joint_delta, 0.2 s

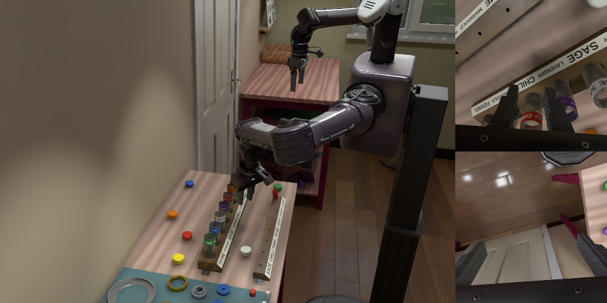R joints 162 56 -146 118 -84 33 135, 397 -320 366, 0 0 -100, 0 100 0, 110. L joints 93 72 -112 123 -61 -10 109, 396 251 128, 14 -15 -98, 49 87 -6, 30. Torso joints 869. Base. Camera -45 1392 912, 36 -82 -44, -91 -41 1

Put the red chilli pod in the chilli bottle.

R501500500500499501499500 L483427508525505484593500 B500500500
